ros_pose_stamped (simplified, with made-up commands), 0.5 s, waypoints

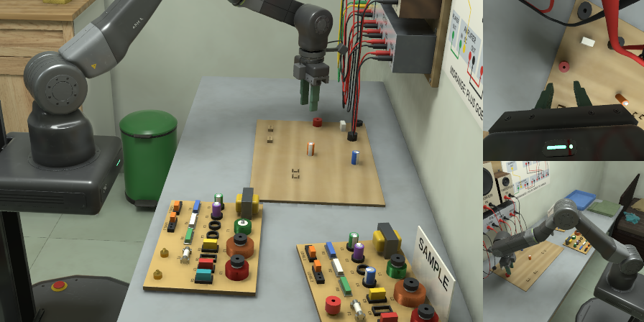R 641 300 76, 0 0 -100, 46 -89 0, 40. Base. Camera 565 -1333 735, -6 89 -46, 100 7 1
pose: {position: {x: 0.6408, y: 0.3001, z: 0.0762}, orientation: {x: -0.971, y: -0.237, z: 0.001, w: 0.001}}
gripper: {position: 0.0396}
base: {forward: 0.0000, left: 0.0000, turn_left: 0.000}

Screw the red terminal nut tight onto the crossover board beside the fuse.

pose: {position: {x: 0.6681, y: 0.3113, z: 0.0498}, orientation: {x: -0.970, y: -0.244, z: 0.000, w: 0.000}}
base: {forward: -0.0001, left: 0.0000, turn_left: 0.000}
